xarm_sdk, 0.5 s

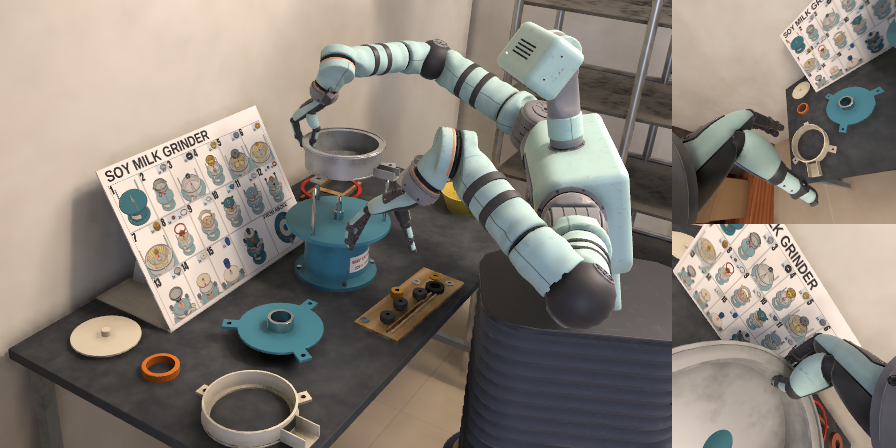R 613 -190 302, -22 4 -97, 94 -24 -23, 0, tips 12 35 103, 18 45 105, 1 45 104. L 409 326 349, 0 0 -100, -100 0 0, 81, tips 13 10 103, 18 -89 104, 3 -90 105. Base. Camera 362 1472 978, 10 -88 -46, -99 -13 5
right.set_servo_cartesian([612.8, -190.1, 301.5, -166.9, 0.9, 76.1])
right.set_gripper_position(0)
right.move_thumb(12.4, 34.7, 102.7)
right.move_index(17.5, 45.0, 105.0)
right.move_middle(0.8, 44.9, 103.9)
left.set_servo_cartesian([409.1, 325.6, 348.8, 179.9, -0.1, -89.9])
left.set_gripper_position(850)
left.move_thumb(12.7, 10.4, 103.3)
left.move_index(17.8, -89.1, 104.2)
left.move_middle(3.4, -89.6, 105.2)
base.move(0.0, 0.0, 0.0)

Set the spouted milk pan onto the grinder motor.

right.set_servo_cartesian([613.0, -189.7, 303.9, -167.2, 1.6, 73.0])
right.move_thumb(13.6, 65.0, 83.8)
right.move_index(15.6, 17.6, 88.3)
right.move_middle(4.0, 34.7, 98.6)
left.set_servo_cartesian([408.7, 325.9, 348.8, 180.0, -0.1, -89.9])
base.move(0.0, 0.1, 0.0)
